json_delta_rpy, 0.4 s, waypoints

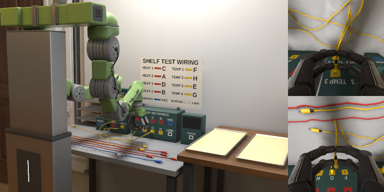R 526 -126 881, 12 0 -99, 4 100 0, 0, tips 19 -7 131, 18 6 130, -18 10 129, -18 -11 129. L 613 72 904, 12 0 -99, 0 100 0, 0, tips 18 8 131, 18 -6 131, -18 -11 130, -18 11 130. Base. Camera -1061 -1027 1351, 87 48 -14, 48 -88 1

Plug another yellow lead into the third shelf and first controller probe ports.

{"right": {"position": {"x": 0.1, "y": 0.3, "z": 0.0}, "rotation": {"roll": -0.4, "pitch": 0.1, "yaw": -0.1}, "thumb": {"thumb_x": -0.2, "thumb_y": 9.1, "thumb_z": -5.8}, "index": {"index_x": 0.0, "index_y": -14.4, "index_z": -9.5}, "middle": {"middle_x": 0.0, "middle_y": -12.4, "middle_z": -6.9}, "ring": {"ring_x": 0.0, "ring_y": 12.7, "ring_z": -7.3}}, "left": {"position": {"x": 16.1, "y": -0.3, "z": 4.0}, "rotation": {"roll": 0.0, "pitch": -0.3, "yaw": 0.7}, "thumb": {"thumb_x": 0.0, "thumb_y": -11.0, "thumb_z": -7.1}, "index": {"index_x": 0.0, "index_y": 17.0, "index_z": -11.0}, "middle": {"middle_x": 0.0, "middle_y": 14.2, "middle_z": -8.4}, "ring": {"ring_x": 0.0, "ring_y": -13.9, "ring_z": -8.2}}, "base": {"forward": -0.3, "left": 0.0, "turn_left": 0.0}}
